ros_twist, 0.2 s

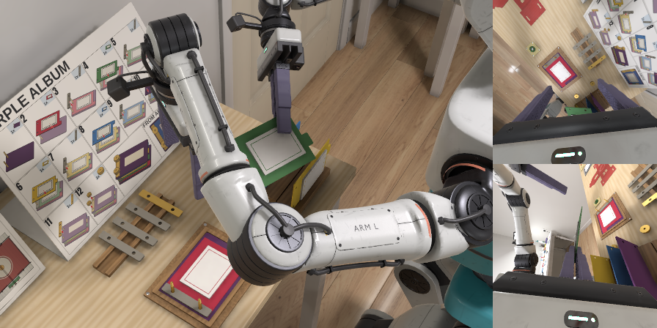R 394 173 1022, -58 72 -37, 41 -13 -90, 5. L 456 363 1064, 0 0 -100, 89 -45 0, 114. Base. Camera -36 867 1915, 37 -51 -77, -80 -59 0

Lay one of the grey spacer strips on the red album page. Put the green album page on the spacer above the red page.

right_twist: {linear: {x: 0.021, y: 0.060, z: 0.006}, angular: {x: 0.24, y: 0.61, z: -0.20}}
right_gripper: {position: 0.000}
left_twist: {linear: {x: -0.007, y: -0.012, z: -0.002}, angular: {x: 0.00, y: 0.00, z: 0.00}}
left_gripper: {position: 0.114}
cmd_vel: {linear: {x: 0.000, y: 0.000}, angular: {z: 0.00}}
